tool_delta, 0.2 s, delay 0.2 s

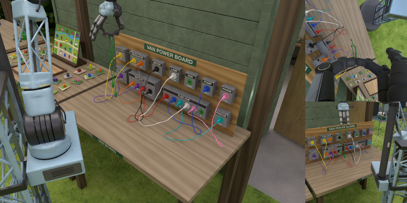R -223 465 1361, -8 99 -10, -92 -11 -37, 0, tips 0 -11 159, 30 95 176, 0 7 162, -30 95 176. Base. Camera 985, 0 54 84, 100 -1 0

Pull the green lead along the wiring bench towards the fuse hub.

R500500500t500512492i500499500m500480486r500500499 B500500500
